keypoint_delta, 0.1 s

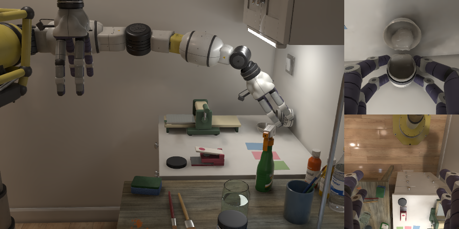R -325 337 1245, 0 100 0, -7 0 100, 202, tips 29 -117 235, 29 116 235, -29 116 235, -29 -116 235. L 508 596 1595, 61 79 -6, 10 0 100, 56, tips 30 40 234, 29 -42 234, -29 -46 234, -29 46 235. Camera 675, 0 35 94, 100 -1 0

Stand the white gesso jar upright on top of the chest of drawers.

R500500500 L498493500495501485497501515t500486496i500521495m500525494r500474494
